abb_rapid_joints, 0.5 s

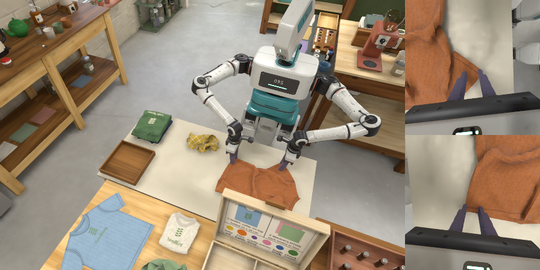R joints 92 29 -106 94 -88 71 -24, 473 -103 818, 0 7 -100, 100 -4 0, 34. L joints 93 45 -109 114 -92 68 -19, 406 158 818, 0 -11 -99, -100 -5 0, 34. Torso joints 329. Base. Camera 1304 68 2018, -59 -26 -76, -40 91 0
T_ROB_R: MoveAbsJ [91.5,29.0,-106.0,93.8,-87.7,70.8,-23.9], vmax, fine, tool0;
T_ROB_R: g_MoveTo 33.6;
T_ROB_L: MoveAbsJ [93.5,44.9,-109.1,113.7,-92.5,68.0,-19.1], vmax, fine, tool0;
T_ROB_L: g_MoveTo 33.6;
Set_torso [328.8];
Set_base [0.0,0.0,0.0];

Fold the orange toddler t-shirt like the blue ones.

T_ROB_R: MoveAbsJ [91.1,28.8,-106.3,93.6,-88.3,70.3,-23.7], vmax, fine, tool0;
T_ROB_R: g_MoveTo 30.5;
T_ROB_L: MoveAbsJ [92.9,44.8,-109.2,113.1,-92.5,67.6,-19.5], vmax, fine, tool0;
T_ROB_L: g_MoveTo 30.5;
Set_base [-0.2,0.0,0.0];
